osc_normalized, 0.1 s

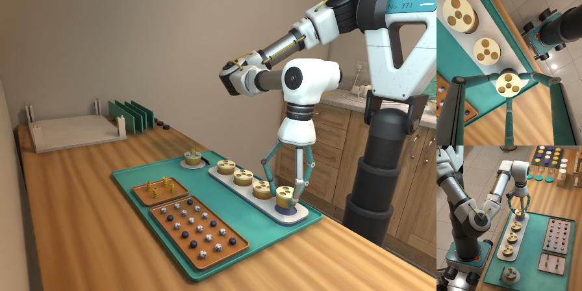R 393 -30 54, 0 0 -100, -43 90 0, 50, tips 0 -32 199, 27 15 199, -27 16 199. Base. Camera 901 370 414, -55 -76 -35, -82 57 4

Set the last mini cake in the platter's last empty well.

[-0.004, 0.007, -0.050, 0.003, 0.001, 0.028, 0.59, 0.000, 0.000, 0.000, 0.000, 0.000, 0.000, 0.000, 0.000, 0.000, 0.000, 0.000, 0.000]
